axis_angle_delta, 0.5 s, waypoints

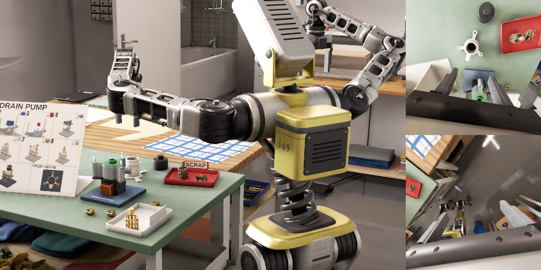R 370 -350 359, 0 0 -100, 0 -100 0, 110. L 565 256 207, -1 0 -100, -90 -45 1, 66. Base. Camera -1224 960 704, 84 -46 -27, -48 -88 0

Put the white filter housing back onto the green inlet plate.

right position: -0.1 -0.1 0.0
left position: 3.3 -2.4 -1.0; rotation: 0.12 -0.88 -0.46 0.6
base: 0.0 0.0 0.0
